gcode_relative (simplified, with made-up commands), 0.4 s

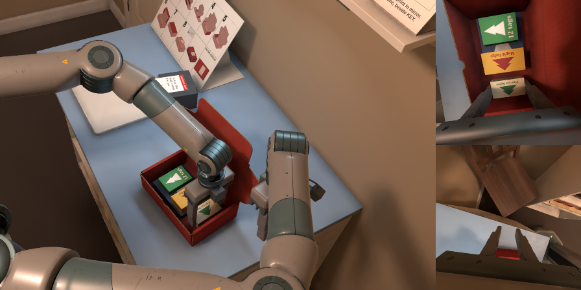R 595 -403 963, -9 -13 -99, -100 5 8, 39. L 577 -209 800, -1 0 -100, 100 -5 -1, 84. Base. Camera 106 -643 1900, 47 42 -78, 74 -67 8

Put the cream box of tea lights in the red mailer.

T2 G91 G1 X-0.8 Y0.3 Z-10.6 A0.0 B0.0 C0.0 S78.2
